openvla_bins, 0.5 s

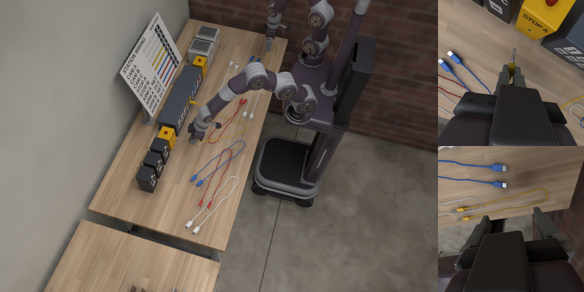R 289 -581 2025, 0 53 85, 29 -81 50, 94. L -128 -28 1731, -34 50 79, -3 -85 53, 13. Base. Camera 1551, 0 -53 -85

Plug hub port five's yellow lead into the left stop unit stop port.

128 128 128 128 128 128 255 110 135 142 129 159 176 0 128 128 128
